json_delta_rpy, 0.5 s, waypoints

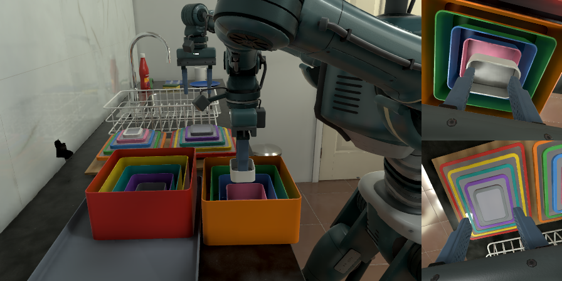R 409 -348 215, 1 0 -100, 100 0 1, 58. L 316 10 130, 0 -1 -100, -4 -100 1, 47. Base. Camera 390 679 415, -1 -94 -33, -100 3 -3

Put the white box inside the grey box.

{"right": {"position": {"x": 0.2, "y": 0.0, "z": -0.3}}, "left": {"position": {"x": 94.5, "y": -16.1, "z": 34.7}, "rotation": {"roll": 0.0, "pitch": 0.3, "yaw": 0.5}, "grip": 0.45}}
